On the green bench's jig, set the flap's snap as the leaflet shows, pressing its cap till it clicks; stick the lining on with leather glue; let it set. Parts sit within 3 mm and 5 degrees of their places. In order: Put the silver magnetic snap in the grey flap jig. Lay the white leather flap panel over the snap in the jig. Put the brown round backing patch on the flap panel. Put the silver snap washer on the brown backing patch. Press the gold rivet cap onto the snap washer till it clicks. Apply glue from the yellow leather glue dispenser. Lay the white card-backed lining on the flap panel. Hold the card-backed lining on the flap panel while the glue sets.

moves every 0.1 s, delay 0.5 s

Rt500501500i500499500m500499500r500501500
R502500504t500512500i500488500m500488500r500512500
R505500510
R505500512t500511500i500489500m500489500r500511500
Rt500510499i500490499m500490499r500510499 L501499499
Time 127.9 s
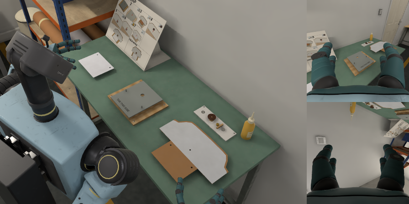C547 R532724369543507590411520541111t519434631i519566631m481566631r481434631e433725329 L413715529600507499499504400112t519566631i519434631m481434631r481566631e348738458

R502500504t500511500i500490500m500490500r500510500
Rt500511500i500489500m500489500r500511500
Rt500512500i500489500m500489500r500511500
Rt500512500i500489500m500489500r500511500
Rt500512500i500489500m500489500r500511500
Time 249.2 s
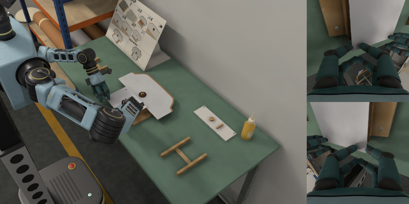C547 R458779491468582547546557432011t519491629i519519632m481506628r481494628e461688405 L438778521532582453547443433009t519511630i519486631m481494628r481506628e347742568

R498499500499500500500 L499499500500500500500
hold
hold
hold
L499500500
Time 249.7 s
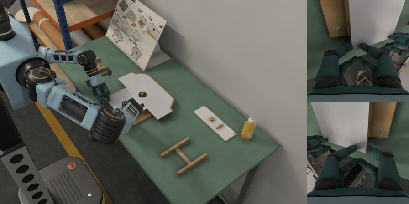C547 R458780491468582547546557432011t519491629i519519632m481506628r481494628e461688406 L438780521533582453547443433009t519511630i519486631m481494628r481506628e346742568

hold
R498500501498499498500t500504498i500488496m500496498r500504498 L499500500501501501500t500498499i500513494m500505498r500496498
Rt500501500i500498500m500499500r500501500 Lt500499500i500502499m500501500r500499500
Rt500498500i500502500m500502500r500498500 Lt500502500i500498500m500498500r500502500
Rt500496500i500503499m500504500r500496500 Lt500504500i500496500m500496500r500504500
R498500500t500490501i500506499m500508501r500491501 Lt500509501i500494500m500492501r500508501
Rt500487502i500505499m500510502r500490502 Lt500508501i500495499m500490502r500510502
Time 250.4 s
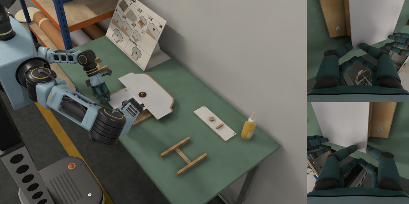C547 R458780491468582547546557432011t519492629i519519632m481506628r481494628e461688406 L438780521533582452547442433009t519511630i519486631m481494628r481506628e346742568

Rt500491501i500503499m500509502r500490502 Lt500506501i500495499m500490502r500509502
Rt500496501i500498500m500507502r500493502 Li500499500r500507502
R500499498i500495499r500495501 L497500502m500495501r500505501
R502498494i500495500m500503501 L493499506m500497501r500503501
R504495491i500497500 L491496508i500501500
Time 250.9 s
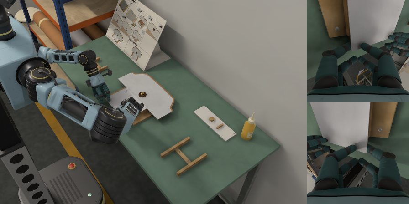C547 R458780491469583546547555431022t519486630i519524632m481511629r481489629e461688406 L438780521532582453547443432020t519516630i519480632m481489629r481511629e347742568

R503490492 L492490507
R501485496t500505500i500495500m500495500r500504500 L496485504t500496500i500506499m500504500r500496500
R501483501m500495500 L500482502i500506500r500495500
R503483507t500505500i500495500 L507484502t500496500m500505500
R508487515t500505500i500495500m500495500r500504500 L515488504t500496500i500505500m500504500r500495500
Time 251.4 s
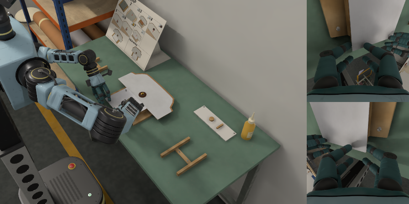C547 R459780490469583546547555431026t519479631i519522631m481520631r481480631e461688405 L437780522532582453547443432026t519520631i519478631m481480631r481520631e345742569

R512492522t500505500i500495500m500495500r500504500 L523492505t500496500i500505500m500504500r500495500
R514497526t500505500i500495500m500495500r500504500 L529496507t500496500i500505500m500504500r500495500
R516499528t500505500i500495500m500495500r500504500 L531498507t500496500i500505500m500504500r500495500
R516499529t500505500i500495500m500495500r500504500 L532499507t500496500i500505500m500504500r500495500
R516500529t500505500i500495500m500495500r500504500 L531500507t500496500i500505500m500504500r500495500
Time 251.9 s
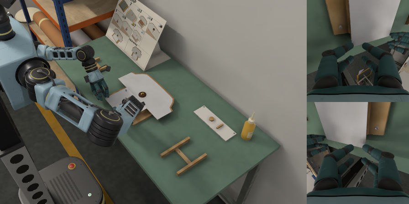C547 R460774489469583546547555431016t519484631i519517631m481516631r481483631e460687403 L437774523532582453547443432017t519516631i519484631m481484631r481516631e347741570

R515502528t500505500i500495500m500495500r500504500 L530503507t500496500i500505500m500504500r500495500
R512506524i500495500m500496500r500504500 L525506506t500496500i500505500m500504500r500495500
R508509516r500504500 L516510504t500496500m500499500r500497500
R503511508r500504500 L507511502t500497499i500505498m500504498r500495498
R500511502t500503499i500495498m500497499r500502499 L501511500t500495498i500508496m500508497r500493497
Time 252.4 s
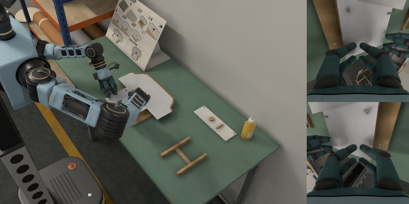C547 R467773500468583545547555431002t519492631i519510631m481509631r481489631e466688413 L449773526531582452547443432004t519510631i519490631m481489631r481509631e359739568

R499508500t500505498i500493497m500494498r500504498e502502507 L499508500t500497498i500507497m500507498r500494497
Lr500495498
L499504500
Rm500495498r500505498 Li500504498m500504499r500495498
Rt500504498 Lm500503499
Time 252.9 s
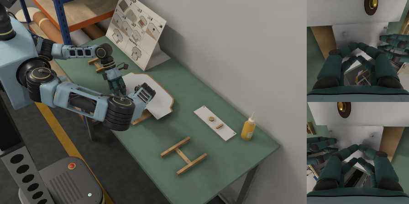C547 R472777507468583545547555431000t519494632i519508632m481506632r481492631e468690420 L457777527531582452547443432000t519507631i519494632m481491631r481505631e364738566

Ri500496498r500505498 Lt500497499
Lm500502499
Rm500496498
R498502501t500504498i500497498 Li500503498r500495497
Lm500501499
Rt500503498r500504498 Li500502498
